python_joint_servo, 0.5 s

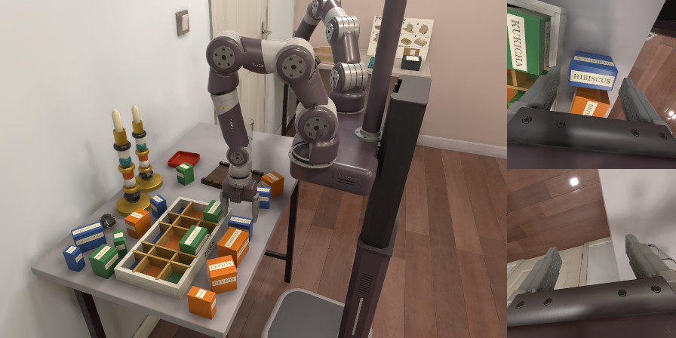R joints 51 34 22 77 0 47 -51, 353 -546 239, 0 0 -100, 0 100 0, 94. L joints 17 24 49 120 0 -13 82, 254 248 92, 0 0 -100, -99 -16 0, 87. Torso joints 912. Base. Camera -157 1041 813, 36 -77 -53, -91 -42 1
right.servo_j([0.884, 0.587, 0.387, 1.342, 0.000, 0.827, -0.884])
right.gripper.move(0.094)
left.servo_j([0.305, 0.422, 0.851, 2.090, -0.008, -0.224, 1.434])
left.gripper.move(0.087)
torso.move(0.912)
base.move(0.000, 0.000, 0.000)

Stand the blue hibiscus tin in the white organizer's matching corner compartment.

right.servo_j([0.885, 0.586, 0.388, 1.343, 0.000, 0.826, -0.885])
left.servo_j([0.314, 0.521, 0.894, 2.004, -0.002, -0.281, 1.436])
